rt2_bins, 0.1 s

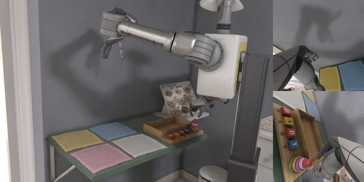R 260 -428 136, 9 -43 -90, 98 18 1, 16, tips 15 28 134, 17 72 135, 6 47 80, -11 43 71. L 675 -17 528, 0 0 -100, -100 0 0, 104, tips 9 10 133, 25 -112 135, 6 -113 135, -11 -113 131. Base. Camera -195 1266 669, 47 -86 -22, -87 -49 4

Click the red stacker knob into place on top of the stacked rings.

0 128 128 128 139 130 129 227 128 129 128 128 127 128 128 128 128 128 128 128 128 128 128 128 128 128 0 128 128 128 128 128 128 128 128 128 128 128 128 128 128 128
